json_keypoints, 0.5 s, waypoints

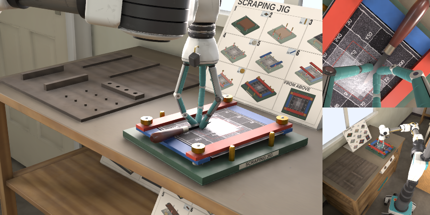R 450 -480 49, -3 0 -100, 21 98 0, 6, tips 0 -13 199, 2 6 199, -7 5 198. Base. Camera -528 -984 508, 79 49 -36, 52 -85 0
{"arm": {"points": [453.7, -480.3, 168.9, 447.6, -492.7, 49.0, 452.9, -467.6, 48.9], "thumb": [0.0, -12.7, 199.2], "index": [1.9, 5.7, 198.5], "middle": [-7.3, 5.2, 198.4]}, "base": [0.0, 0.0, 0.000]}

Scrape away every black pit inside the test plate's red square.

{"arm": {"points": [455.6, -464.2, 164.7, 451.0, -473.9, 44.7, 452.1, -453.9, 44.8], "thumb": [0.0, -6.0, 197.6], "index": [-2.6, -1.4, 195.9], "middle": [-2.2, 1.7, 196.6]}, "base": [0.1, -0.6, 0.001]}
